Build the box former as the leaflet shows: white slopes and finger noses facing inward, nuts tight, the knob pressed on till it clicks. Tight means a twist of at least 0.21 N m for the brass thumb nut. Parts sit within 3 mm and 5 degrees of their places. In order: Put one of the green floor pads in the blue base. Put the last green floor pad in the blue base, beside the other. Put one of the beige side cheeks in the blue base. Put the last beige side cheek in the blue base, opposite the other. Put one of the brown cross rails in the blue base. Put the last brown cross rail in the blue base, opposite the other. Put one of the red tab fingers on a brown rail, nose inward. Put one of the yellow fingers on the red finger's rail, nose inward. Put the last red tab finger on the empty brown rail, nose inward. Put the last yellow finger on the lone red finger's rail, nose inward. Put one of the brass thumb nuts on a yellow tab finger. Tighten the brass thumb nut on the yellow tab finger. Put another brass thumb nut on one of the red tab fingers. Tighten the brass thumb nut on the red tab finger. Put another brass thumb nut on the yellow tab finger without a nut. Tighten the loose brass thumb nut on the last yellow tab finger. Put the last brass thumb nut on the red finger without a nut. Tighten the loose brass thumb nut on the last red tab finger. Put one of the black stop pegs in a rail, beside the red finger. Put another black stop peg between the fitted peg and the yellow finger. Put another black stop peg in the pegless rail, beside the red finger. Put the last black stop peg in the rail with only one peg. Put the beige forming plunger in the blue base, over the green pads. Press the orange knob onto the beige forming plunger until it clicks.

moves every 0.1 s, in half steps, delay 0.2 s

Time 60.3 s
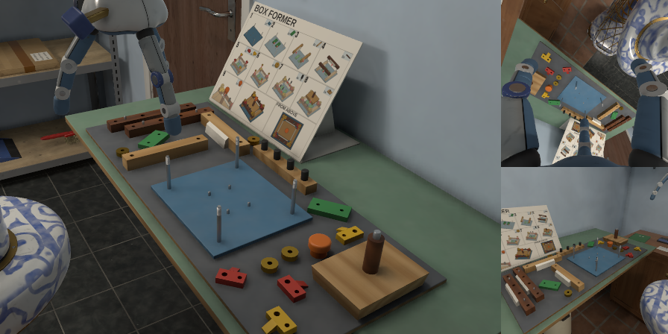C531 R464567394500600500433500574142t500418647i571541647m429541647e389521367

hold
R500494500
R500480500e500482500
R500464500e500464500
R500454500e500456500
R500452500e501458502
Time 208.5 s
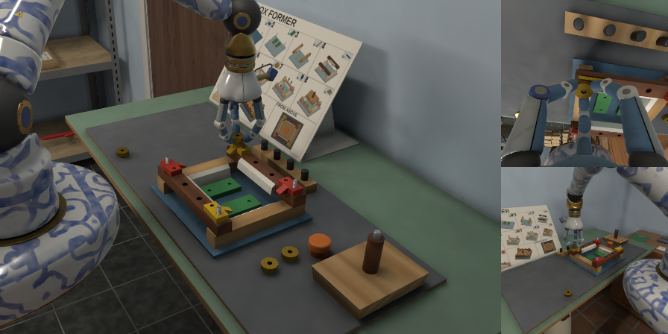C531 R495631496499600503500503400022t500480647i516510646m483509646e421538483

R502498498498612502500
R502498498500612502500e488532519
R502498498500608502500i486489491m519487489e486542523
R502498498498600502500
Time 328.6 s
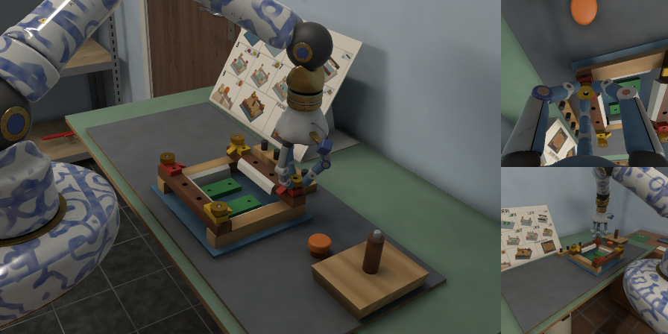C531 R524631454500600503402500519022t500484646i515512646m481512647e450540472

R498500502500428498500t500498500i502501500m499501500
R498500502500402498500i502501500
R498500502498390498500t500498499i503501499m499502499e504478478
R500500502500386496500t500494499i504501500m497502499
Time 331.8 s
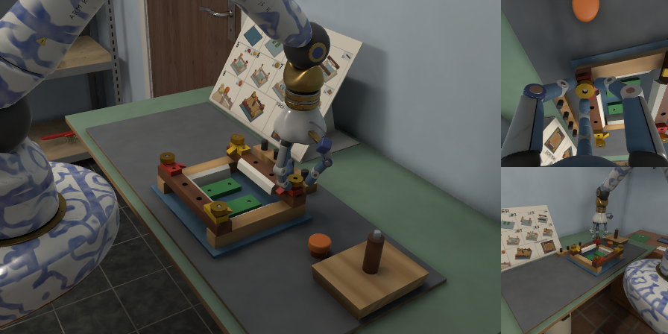C531 R523631454500600503400500507035t500475647i522513647m478513647e463519425

R500500500500482500500
hold
hold
R498500498500502500500t500503500i497498500m502499500
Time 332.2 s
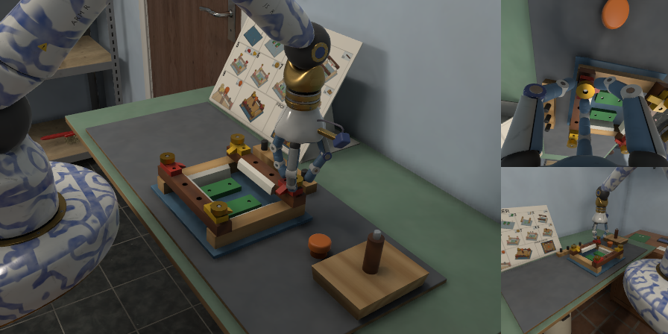C531 R523631454500600503403501476035t500475647i522513647m478513647e465520421

R498500498500504500500t500505500i495497500m504497500e503500488
Rt500505500i495497500e503502484
R500500500500508500500t500505500i495497500m504497500
R500500500500538502500t500505500i500499500m502499500
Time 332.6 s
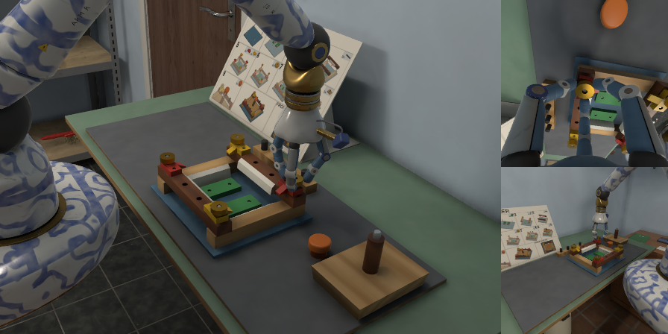C531 R523631454500600503403501478029t500478647i519511647m480511647e465520420

R500500500502572502500t500506498i492495496m508496497
R500500498500596502500t500511494i483491491m514492492
R498500500500608504500t500516491i477488486m520488488
R498498500500612504500
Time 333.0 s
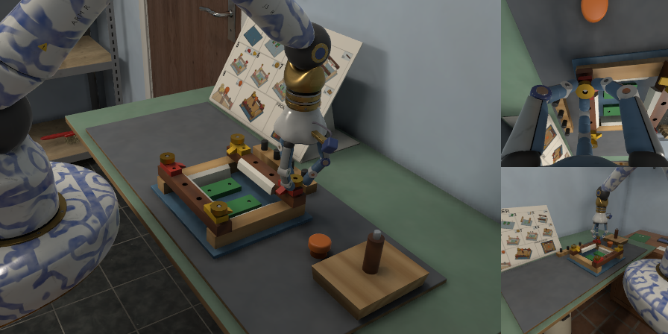C531 R523631454500600504401499515024t500481647i518510647m482510647e465520421

R498498500500614502500m519491490
R498498500500614502500i479489488
R500496500502616502500
R500496500502614504500
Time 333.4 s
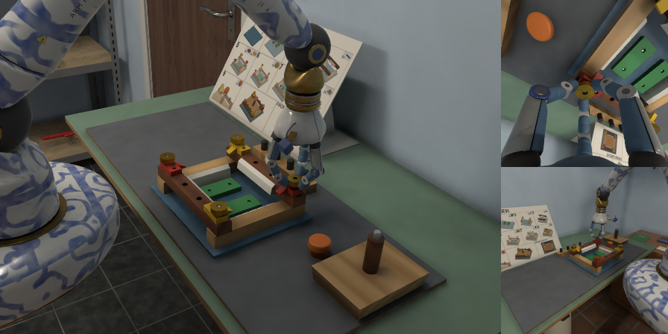C531 R523631454500600503446497584022t500481646i517510646m482509646e463519427

R500498500500614504500
R500498500500616504500
R500496500500616502500
R500498500500614502500
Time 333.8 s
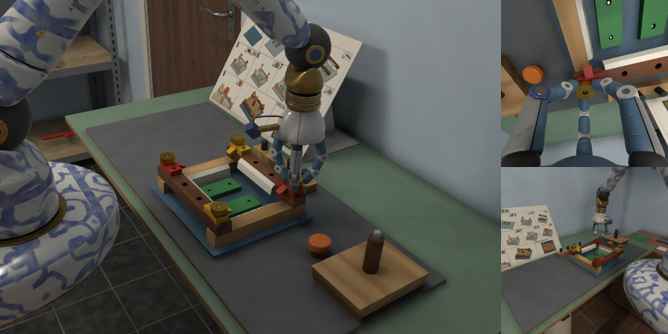C531 R523631454500600503539497592022t500481646i517510647m483509646e460519434

R500498500502614502500
R500498500502614504500
R500498500500614504500
R500498500500614502500e487508537
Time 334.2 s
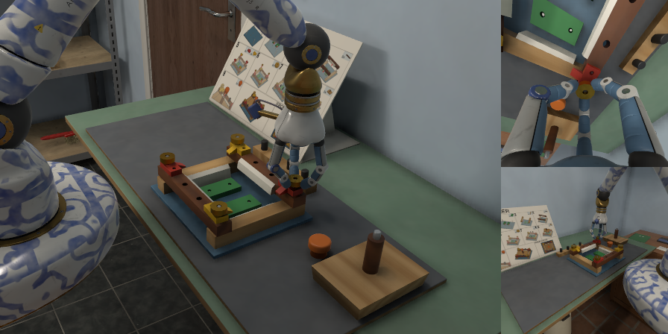C531 R523631454500600504591499540022t500482646i517510647m483509646e458520439

R500498498500614502500
R500498498500614504500
R502498498500614504500
R500496498500614502500
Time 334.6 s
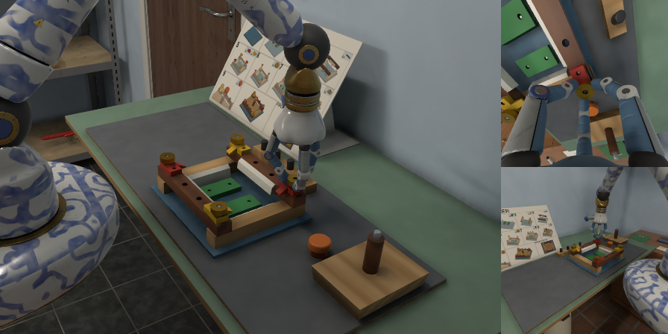C531 R523631454500600503590502457022t500481646i518510647m484509646e456522446

R500498498500614502500
R500498496500614502500i477490487m518492491
R500498496500614502500
R500498496500616502500
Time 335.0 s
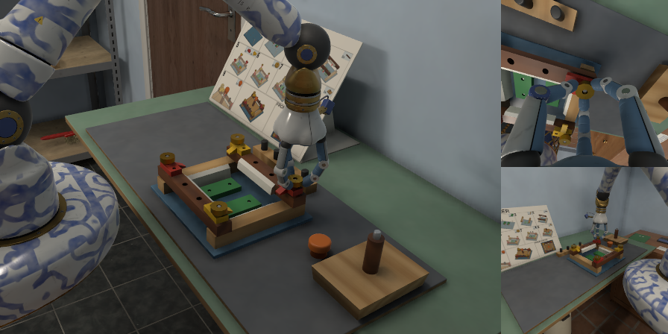C531 R523631454500600503526503404022t500481646i517509647m483509646e454524453

R500498496500616504500
R500498496500616504500e491524535
R499496494500614502500
R499498494500614502500m520493490e491530539
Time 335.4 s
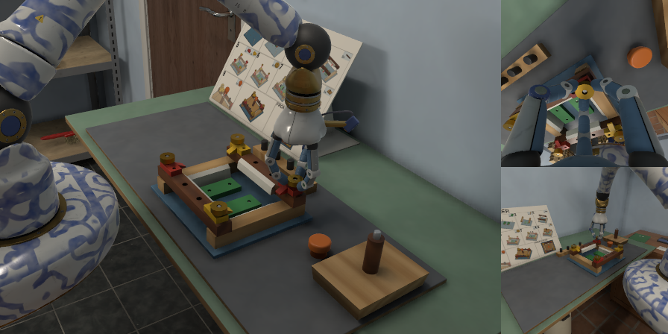C531 R523631454500600503435502424022t500481646i517510647m483509646e452530462

R499498494500614504500
R498496496500604504500
R498498496500586502500
R498498496500550502500
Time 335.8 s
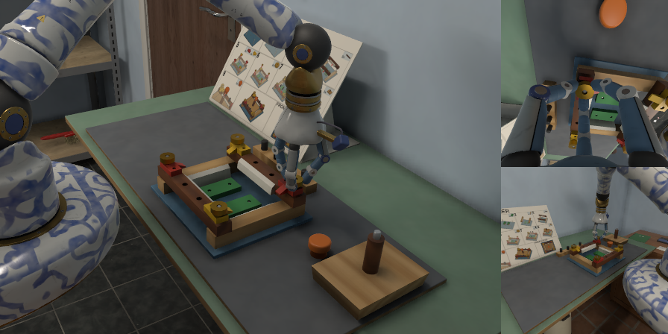C531 R523631454500600504401500488022t500481646i516510646m482509646e451534468

hold
R498496496500502500500
Ri479488488m521493489
Rt500511495i484491491m516494492
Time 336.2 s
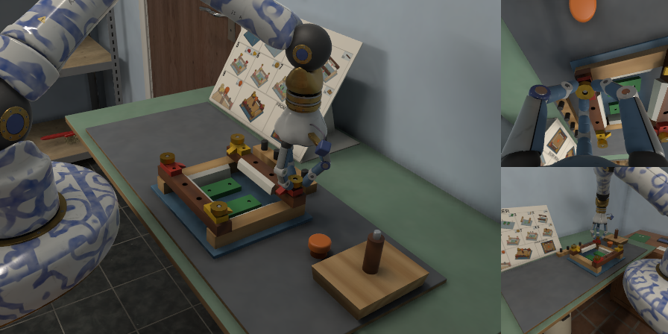C531 R523631454500600504402499519022t500481646i516510647m482509646e450537470

Rt500504499i494497498m506498498
R498498496498492500500t500499500i500501500m499500500
R498498496498464500500t500499500i501501500m499501500e500496496
R498498496500432500500t500498499i502501499m499501499
R498500498500408498500t500498499m500502499
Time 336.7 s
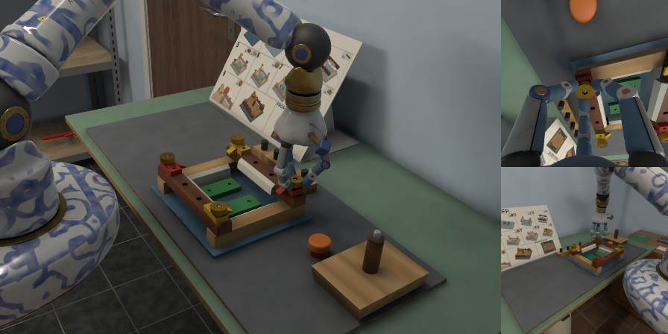C531 R523631454500600503401500514026t500480647i517511647m480509647e450537470

R498500500500396498500t500496500i503501500m499502500
R498500500500392498500t500497500m498501500e504478474
R500500500500390496500t500498500
R500500500500392496500i502501500
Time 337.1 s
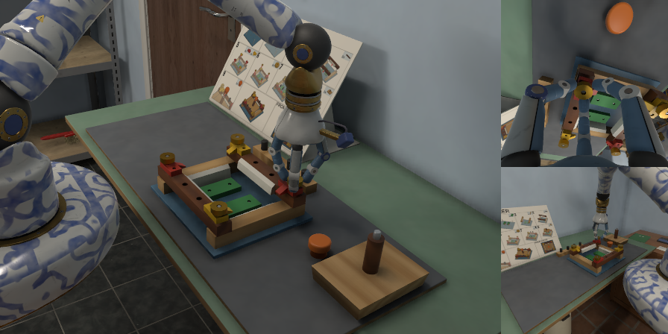C531 R523631454500600503410501456030t500477646i519512646m479511646e451533466

R500498500500392498500m500501500
R500498500500390498500
R500500500500390496500i501500500
R500500500500390496500e506484474
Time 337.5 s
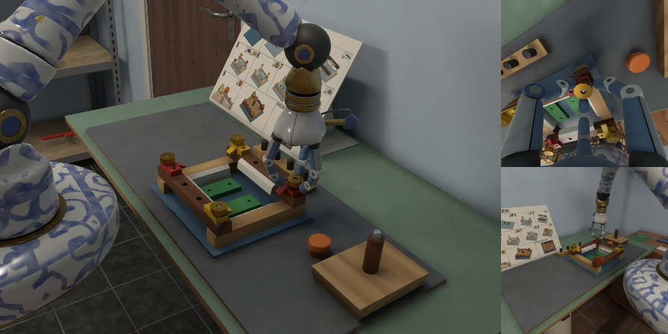C531 R523631454500600503471503404034t500475646i521513647m478512647e453528459

R500498500500392498500
R500500500500392498500
R500500500500392498500
R500498500500390496500
